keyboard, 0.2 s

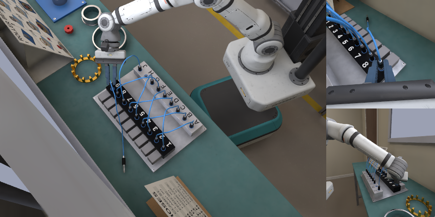R -179 1100 574, -2 65 -76, -100 -1 1, 13. Base. Camera 1195, 2 92 39, 100 -2 0

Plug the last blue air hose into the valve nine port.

> f5 x12
